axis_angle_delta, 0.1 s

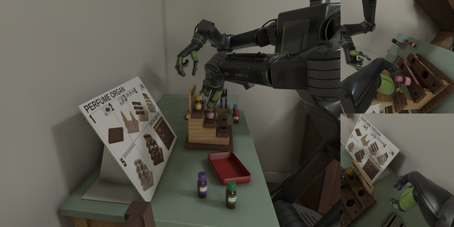R 465 -178 1032, -3 20 -98, 99 17 0, 32, tips 15 23 124, 24 70 126, 6 70 126, -10 40 66, -21 39 60. L 411 31 934, 24 -30 -92, 42 89 -19, 14, tips 15 -33 124, 24 -62 125, 6 -62 125, -10 -42 57, -22 -42 52. Base. Camera 594 846 1185, -4 -95 -31, -100 5 -4

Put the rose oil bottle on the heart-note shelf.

right position: 0.0 0.0 0.0; gripper: 3.2; index: 0.0 0.0 0.0; middle: 0.0 0.0 0.0; ring: 0.0 0.0 -0.1; little: 0.0 0.0 0.0
left position: 0.0 0.0 -0.1; rotation: 0.82 0.56 0.11 0.1; gripper: 1.9; thumb: 0.0 0.3 0.0; index: 0.0 -0.3 0.0; middle: 0.0 -0.3 0.0; ring: 0.0 0.0 0.0; little: 0.1 0.0 -0.1
base: 0.0 0.0 0.0
